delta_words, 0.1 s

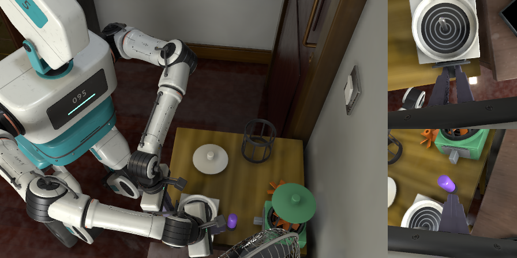R 80 1099 451, 44 82 36, 11 36 -93, 0. L -67 1115 506, 20 98 -3, -16 0 -99, 13. Base. Camera 1145, 0 81 59, 100 -1 0

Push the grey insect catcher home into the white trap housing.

R left 5 down 9 away 7 ccw 1 tipleft 1 open 1 L right 18 down 3 near 2 tipright 1 close 13 B500500500
